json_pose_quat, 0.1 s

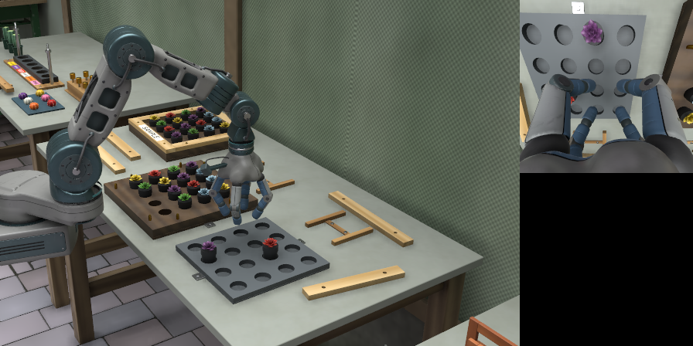R 554 -128 102, 0 0 -100, 50 87 0, 56, tips 0 -37 158, 37 0 157, 0 37 157, -37 0 158. Base. Camera 87 -1547 894, 31 85 -42, 94 -34 1
{"arm": {"position": [0.554, -0.128, 0.102], "rotation": [0.002, -0.259, -0.966, -0.002], "gripper": 0.056, "thumb": [0.000, -0.037, 0.158], "index": [0.037, 0.000, 0.157], "middle": [0.000, 0.037, 0.157], "ring": [-0.037, 0.000, 0.158]}, "base": [0.000, 0.000, 0.000]}

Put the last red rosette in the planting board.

{"arm": {"position": [0.581, -0.176, 0.101], "rotation": [-0.002, -0.259, -0.966, 0.000], "thumb": [0.000, -0.038, 0.158]}}
